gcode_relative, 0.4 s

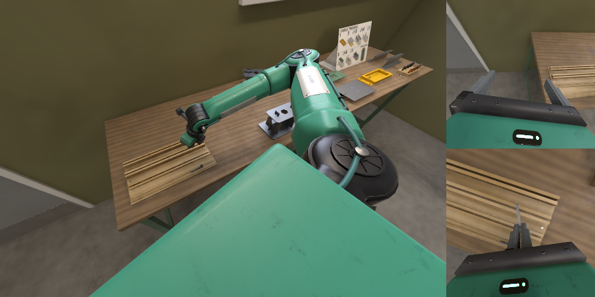R 519 -209 93, 33 11 -94, 30 -96 -1, 4. L 555 356 299, 73 -28 -63, -40 -92 -5, 110. Base. Head -41 54. Camera 110 -48 631, 45 -39 -81, -65 -76 0

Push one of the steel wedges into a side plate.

T1 G91 G1 X-2.1 Y-71.0 Z13.6 A0.5 B0.1 C-21.3 S0.4
